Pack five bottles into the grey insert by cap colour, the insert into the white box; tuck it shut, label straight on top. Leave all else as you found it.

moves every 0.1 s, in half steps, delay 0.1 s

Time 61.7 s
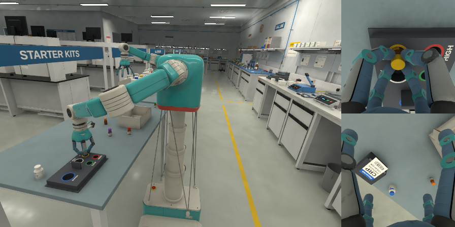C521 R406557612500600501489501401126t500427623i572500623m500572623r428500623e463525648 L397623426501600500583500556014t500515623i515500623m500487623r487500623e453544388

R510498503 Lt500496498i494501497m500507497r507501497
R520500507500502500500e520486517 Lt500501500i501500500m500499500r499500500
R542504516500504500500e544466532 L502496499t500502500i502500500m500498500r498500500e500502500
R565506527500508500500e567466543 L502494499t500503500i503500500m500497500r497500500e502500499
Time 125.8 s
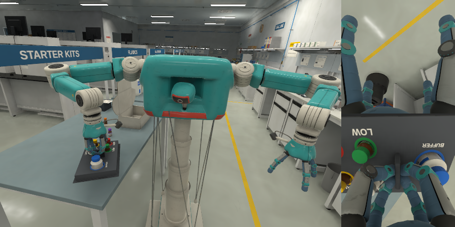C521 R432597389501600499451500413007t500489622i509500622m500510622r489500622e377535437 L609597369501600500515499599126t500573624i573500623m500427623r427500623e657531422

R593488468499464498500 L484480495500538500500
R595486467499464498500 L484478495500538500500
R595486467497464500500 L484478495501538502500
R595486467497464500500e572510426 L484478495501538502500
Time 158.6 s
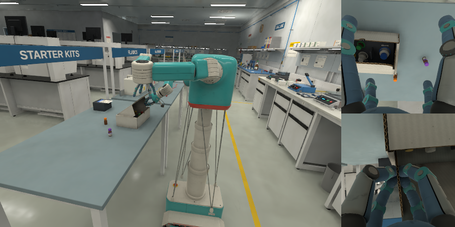C521 R454607574422561514442439446003t500492622i507500622m500508623r492500622e506559636 L461570516497600500557502418126t500573623i573500623m500430626r427500623e467526444

Rt499510494i482501488m495488493r514502492 L529518576499500496500
Rt499510494i482501488m495488493r514502492 L517530557
Rt499510494i482501488m495488493r514502492 L508532534m500499500
Rt498510494i483501488m495488493r514502492 L501526519
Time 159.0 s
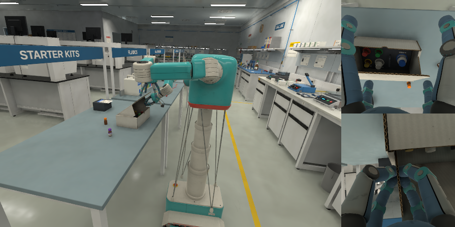C521 R454607574422561514442439446003t500492622i507500622m500508623r492500622e506559636 L467574532500600499557499418126t500573623i573500623m500428623r427500623e466528461

Rt498510494i483501489m496488493r514502492 L500514507
Rt498510494i483501489m495488493r514502492
Rt498510494i483501489m495488493r514502492
Rt498510494i483501488m495488493r514502492
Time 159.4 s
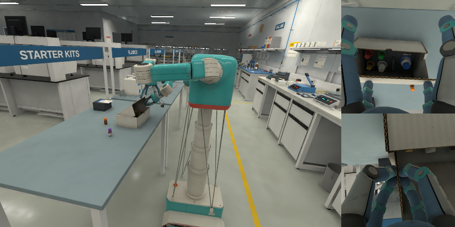C521 R454607574422561514442439446003t500492622i507500622m500508623r492500622e506559636 L467578535500600499557499418126t500573623i573500623m500427623r426500623e466530463

Rt499507496i487501492m497491495r511502494
Rt500503499i495500498m499497499r504501499 L503500500
R503496500t500499500i501500500m500501500r499500500 L504502502
R504494499t500498500i502500500m500502500r498500500 L504504502r502500501
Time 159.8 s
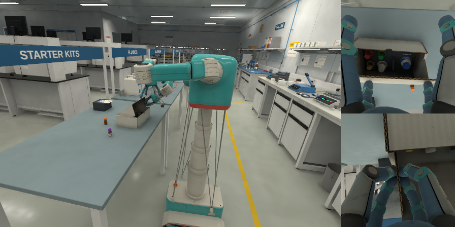C521 R454607574422561514442439446004t500491622i508500623m500509623r492500623e506559636 L467578535500600499557500418126t500573623i573500623m500427623r426500623e466530463

R504492499t500497499i503500499m500503499r497500499 L504502502
R513488498t500496499i504500499m500504499r496500499 L506502501r503500501
R522482496t500487500i514500500m500513500r487500500e497492502 L507502500
R533472501500500497500t500480501i521500501m500522500r479500501 L507504502r504500501
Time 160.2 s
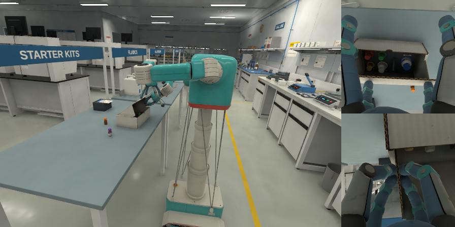C521 R455606574422561514442439446011t500487622i511500622m500512623r489500622e506559637 L468579535500600499557499418126t500573623i573500623m500427623r426500623e466531463

R538466511501498494500t500475501i526500501m500526500r474500501 L507504502
R529472533500496483500t500474500i528500500m500527500r472500500 L506504501
R516478552499496471500t500473500i528500500m500531500r471500500 L506502501r505500502
R508482564498494467500t500475500i529500500m500538497r471500500 L507504500
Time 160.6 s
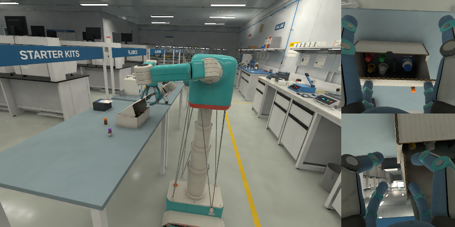C521 R462601577426567513439443445062t500460623i537500624m500536623r463500624e507554641 L468580536499600499557500418126t500573623i573500623m500426623r426500622e467531464

R504484569498494467500t500478501i527500500m500541493r473500500e532434563 L510506500m500505502
R499488566498494467500i518500499m500534490r482500499e528434551 L514512502m500508503
R492494556497494465500m500507499 L515518506m500506502r501500501
R481498541495496464500t500496499m500492504 L519524509m500505502r499500500
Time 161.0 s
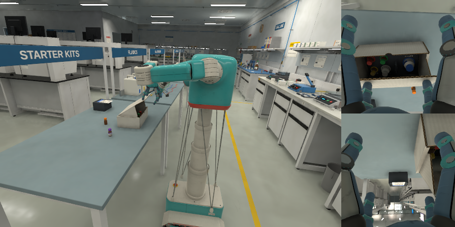C521 R463599591444583509429459442126t500431624i570500624m500582619r430500624e513541654 L470582536499600499557500418126t500573623i573500623m500425622r430500624e467533464

R472502526495498466500m500488506 L523528511m500504502r498500499
R462508513495500466500 L524530512r498500499
R456510505494500465500 L522530513
R452510503494500465500 L520530513
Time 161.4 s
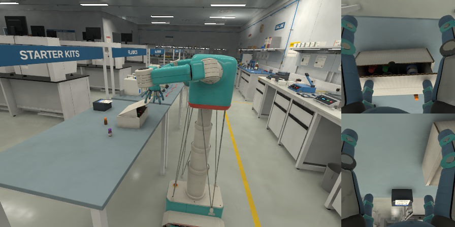C521 R458600598468595506422477442126t500427623i572500623m500575623r428500623e512535655 L474588539500600499557500418126t500573623i573500623m500429624r429500623e468537467

R453512500493500468500m500499500 L518532511m500501500
R456514495493500470500 L516528511m500499500e504512512
R464514492495500474500 L514522509
R476512485496500485500
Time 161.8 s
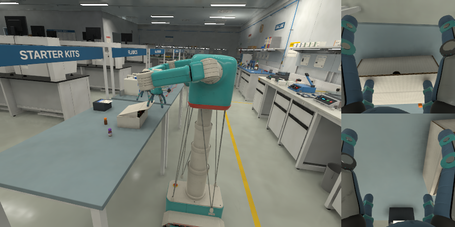C521 R448604598493600501418494443126t500427623i572500623m500573623r428500623e503536645 L477595541500600499557500418126t500573623i573500623m500430624r428500623e469540469

R491510482499500496500 L504502502m500499500
R500504487
Lm500499499
hold
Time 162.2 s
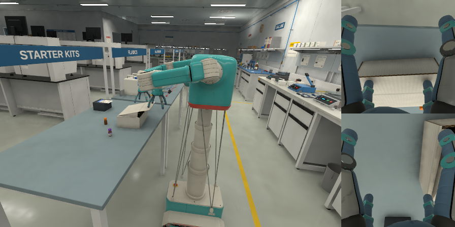C521 R445607594500600500418500443126t500427623i572500623m500573623r428500623e499539640 L478597542500600500557500418126t500573623i573500623m500428624r428500623e469541470

hold
hold
R494500499500498500500 L501502504500498500500
R485504496500494500500 L500508510500496500500
R477506492500492500500 L496518518500494500500
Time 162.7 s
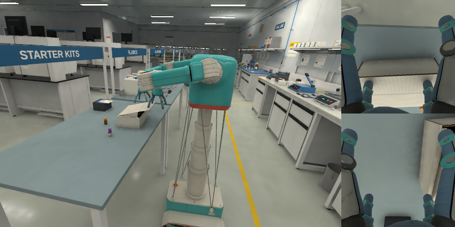C521 R444607594500600500418500442126t500427623i572500623m500573623r428500623e499539639 L478597542500600500558500418126t500573623i573500623m500427623r428500623e469541471

R475510493500492500500 L494524522500494500500
R484514495500494500500 L497522520500494500500
R494518499 L498514514500496500500
R500518500 L499504506500498500500
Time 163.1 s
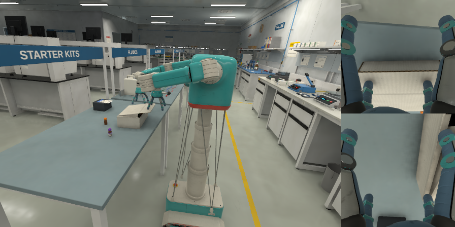C521 R439610593500600500422500438126t500427623i572500623m500573623r428500623e497540634 L477602546500600500561500421126t500573623i573500623m500427623r428500623e470544474

R503516500
hold
hold
R503506500
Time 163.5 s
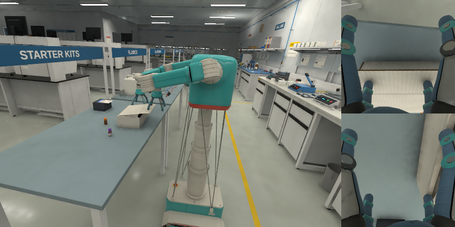C521 R439612593500600499422499438126t500427623i573500623m500573623r428500623e497542634 L477602547500600500562500422126t500573623i573500623m500427623r427500623e471544475

Rm500499501
R503506500503500500500 L500498500
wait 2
L501508502499500498500
R504508499 L505520504499500496500
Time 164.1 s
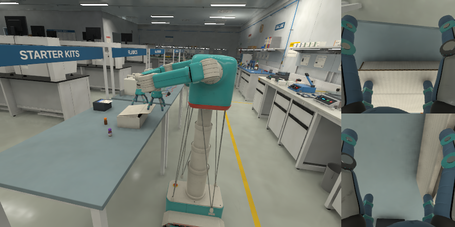C521 R439612593499600499422499438126t500427623i573500623m500573623r428500623e497542634 L477602547500600500562500422126t500573623i573500623m500427623r427500623e471544475

L511538504498500491500
Ri499500501m500499500 L511552504498500491500
L510556503500500493500
Rm500498500 L506554501501500494500m500501501
